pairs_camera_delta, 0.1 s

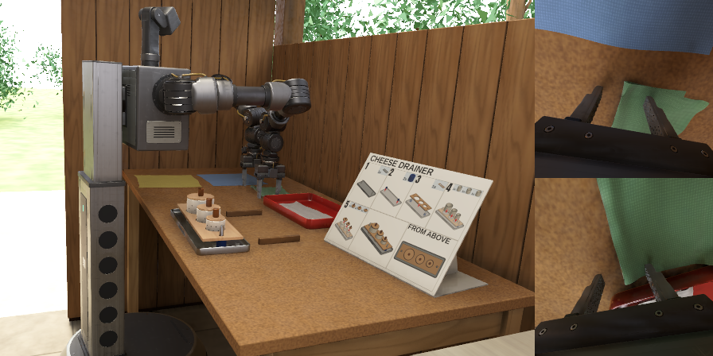R 4 67 1899, -6 98 19, 94 -1 33, 64. L -63 22 2104, -6 98 19, 94 -1 33, 65. Base. Camera 458, 6 -98 -19

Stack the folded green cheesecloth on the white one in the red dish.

R: position x=+0 y=+6 z=+1 rotation rx=+0.0 ry=+0.0 rz=-0.1 | L: position x=+0 y=+6 z=+1 rotation rx=+0.0 ry=+0.0 rz=-0.1 | base forward=+0 left=+0 turn_left=+0.0
